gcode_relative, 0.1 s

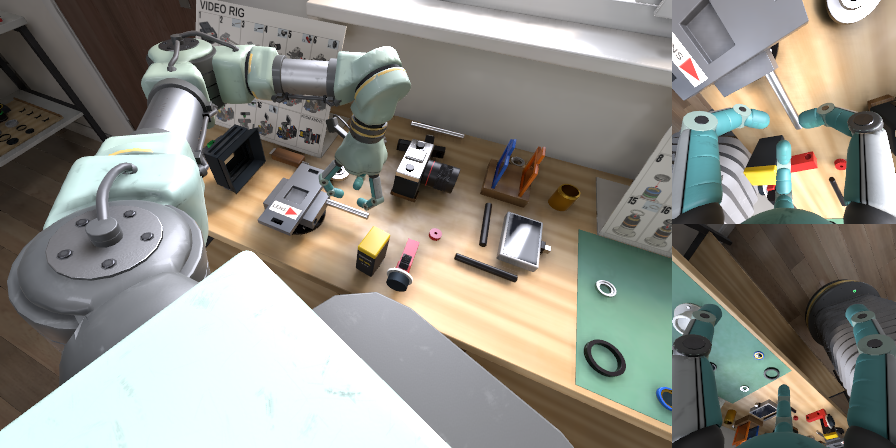R 356 -401 188, -1 0 -100, -64 76 1, 142, tips 0 -82 147, 71 41 147, -71 41 147. L 400 321 82, -14 4 -99, 92 37 -11, 36, tips 0 26 133, 22 -13 132, -23 -13 132. Base. Head 44 54. Camera 77 51 561, 42 41 -81, 70 -72 0

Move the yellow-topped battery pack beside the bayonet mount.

T2 G91 G1 X-0.4 Y-0.3 Z6.9 A0.0 B0.0 C0.0 S36.2
